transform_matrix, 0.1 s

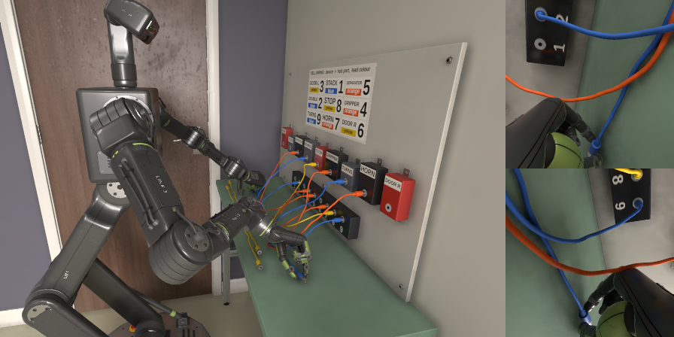R 462 -303 13, 13 -63 -76, 99 10 9, 6, tips 12 31 124, 16 61 125, 6 43 74, -10 41 66, -21 39 60. L 499 303 13, 14 63 -76, -99 11 -10, 6, tips 13 -31 124, 16 -61 125, 6 -43 74, -10 -41 66, -22 -39 59. Base. Camera 176 -890 497, 23 93 -29, 97 -24 2
right matrix: -0.015 0.991 0.133 0.462 0.767 0.096 -0.634 -0.303 -0.641 0.092 -0.762 0.013; gripper: 0.006; thumb: 0.012 0.031 0.124; index: 0.016 0.061 0.125; middle: 0.006 0.043 0.074; ring: -0.010 0.041 0.066; little: -0.021 0.039 0.060
left matrix: -0.023 -0.989 0.143 0.499 -0.766 0.109 0.633 0.303 -0.642 -0.095 -0.760 0.013; gripper: 0.006; thumb: 0.013 -0.031 0.124; index: 0.016 -0.061 0.125; middle: 0.006 -0.043 0.074; ring: -0.010 -0.041 0.066; little: -0.022 -0.039 0.059
base: 0.000 0.000 0.000

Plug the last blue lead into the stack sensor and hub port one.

right matrix: -0.014 0.991 0.133 0.462 0.767 0.097 -0.634 -0.304 -0.642 0.093 -0.761 0.011; gripper: 0.000; thumb: 0.015 0.035 0.124; index: 0.016 0.057 0.125
left matrix: -0.023 -0.989 0.144 0.499 -0.766 0.110 0.633 0.303 -0.642 -0.096 -0.760 0.012; gripper: 0.000; thumb: 0.015 -0.035 0.124; index: 0.016 -0.056 0.125; ring: -0.010 -0.041 0.065; little: -0.021 -0.039 0.059
